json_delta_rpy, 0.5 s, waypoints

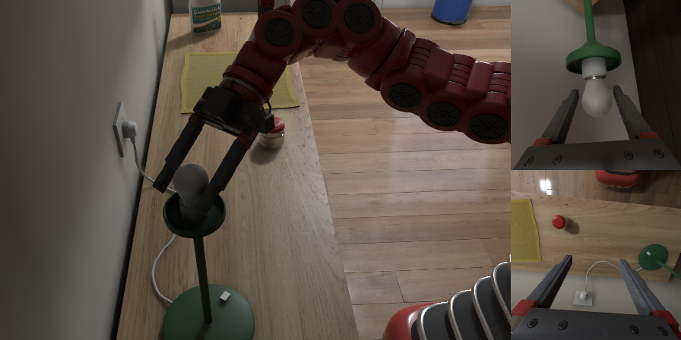R 654 -170 370, 0 0 -100, 0 100 0, 80. L 778 176 350, 52 70 -49, -79 61 2, 58. Camera 710 606 785, -4 -73 -68, -100 5 0

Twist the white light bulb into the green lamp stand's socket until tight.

{"right": {"position": {"x": -0.2, "y": -0.8, "z": -0.4}, "rotation": {"roll": 0.0, "pitch": 0.0, "yaw": 0.1}}, "left": {"position": {"x": -4.0, "y": 3.6, "z": 1.7}, "rotation": {"roll": -0.5, "pitch": 0.1, "yaw": 6.8}}}
